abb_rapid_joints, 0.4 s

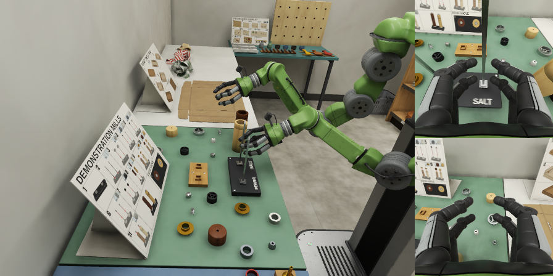R joints 17 9 24 105 49 -92 101, 670 -286 1005, 89 10 -44, 11 -99 0, 35, tips 18 -26 146, 18 25 147, -18 25 146, -18 -25 146. L joints -43 -26 73 62 -21 -75 157, 579 -56 909, 88 1 -48, 0 -100 -1, 24, tips 18 20 147, 18 -20 147, -18 -20 147, -18 20 146. Torso joints 615. Base. Camera 764 823 1480, -4 -85 -52, -100 2 5
T_ROB_R: MoveAbsJ [17.3,9.3,23.8,104.8,49.0,-91.6,101.0], vmax, fine, tool0;
T_ROB_R: g_MoveTo 34.6;
T_ROB_R: Set_thumb [18.4,-25.7,146.3];
T_ROB_R: Set_index [18.4,24.9,146.5];
T_ROB_R: Set_middle [-18.4,25.2,146.5];
T_ROB_R: Set_ring [-18.4,-25.2,146.3];
T_ROB_L: MoveAbsJ [-42.6,-25.5,73.4,61.6,-21.0,-75.0,156.5], vmax, fine, tool0;
T_ROB_L: g_MoveTo 23.7;
T_ROB_L: Set_thumb [18.4,20.1,146.7];
T_ROB_L: Set_index [18.4,-19.6,146.8];
T_ROB_L: Set_middle [-18.4,-19.9,146.6];
T_ROB_L: Set_ring [-18.4,20.0,146.4];
Set_torso [615.1];
Set_base [0.0,0.0,0.0];

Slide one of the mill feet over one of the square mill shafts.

T_ROB_R: MoveAbsJ [25.9,15.3,16.4,92.6,60.0,-82.4,80.6], vmax, fine, tool0;
T_ROB_R: g_MoveTo 70.0;
T_ROB_R: Set_thumb [18.4,-42.7,146.3];
T_ROB_R: Set_index [18.4,42.9,146.5];
T_ROB_R: Set_middle [-18.4,43.2,146.5];
T_ROB_R: Set_ring [-18.4,-43.2,146.3];
T_ROB_L: MoveAbsJ [-41.5,-32.6,82.4,70.1,-13.9,-84.2,151.7], vmax, fine, tool0;
T_ROB_L: g_MoveTo 23.8;
T_ROB_L: Set_thumb [18.4,19.9,146.7];
T_ROB_L: Set_index [18.4,-19.5,146.8];
T_ROB_L: Set_middle [-18.4,-19.6,146.5];
T_ROB_L: Set_ring [-18.4,20.4,146.6];
Set_base [0.2,-0.1,0.0];
